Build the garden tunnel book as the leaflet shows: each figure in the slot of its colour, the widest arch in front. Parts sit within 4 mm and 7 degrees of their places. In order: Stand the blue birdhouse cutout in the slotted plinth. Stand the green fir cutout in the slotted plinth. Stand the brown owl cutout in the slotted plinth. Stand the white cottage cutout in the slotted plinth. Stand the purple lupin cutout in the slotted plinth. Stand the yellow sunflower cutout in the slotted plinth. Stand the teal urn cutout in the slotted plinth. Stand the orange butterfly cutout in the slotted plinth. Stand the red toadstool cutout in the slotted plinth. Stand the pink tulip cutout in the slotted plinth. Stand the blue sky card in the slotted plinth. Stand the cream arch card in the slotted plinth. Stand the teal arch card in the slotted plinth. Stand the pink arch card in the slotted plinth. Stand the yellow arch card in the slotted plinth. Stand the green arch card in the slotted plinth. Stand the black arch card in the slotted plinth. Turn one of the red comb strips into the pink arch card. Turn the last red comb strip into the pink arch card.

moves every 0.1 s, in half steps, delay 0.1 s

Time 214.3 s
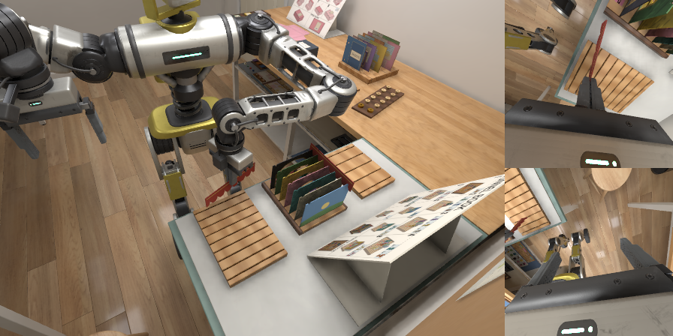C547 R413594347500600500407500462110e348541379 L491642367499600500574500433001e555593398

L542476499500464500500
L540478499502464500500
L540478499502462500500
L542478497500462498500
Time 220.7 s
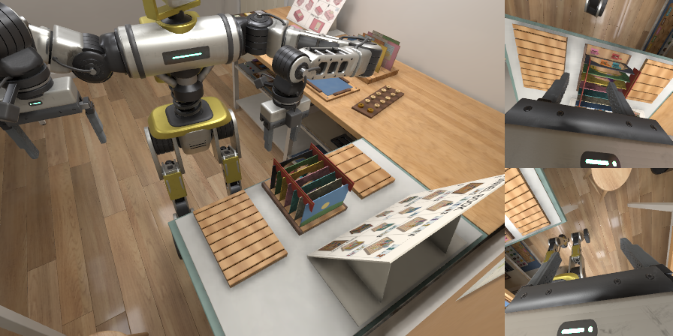C547 R413594347500600500407500462110e348541379 L522621382500600500587500550069e577583426

hold
hold
hold
hold
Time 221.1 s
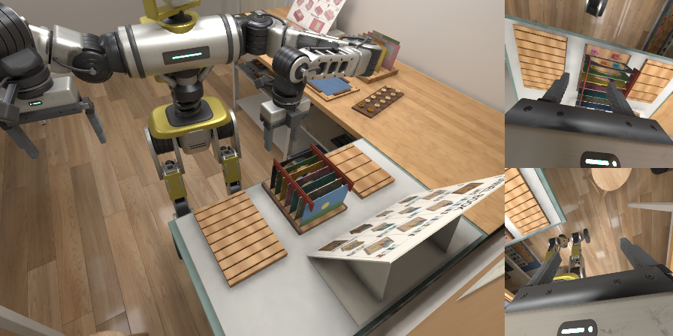C547 R413594347500600500407500462110e348541379 L522621382500600500587500550069e577583426

done
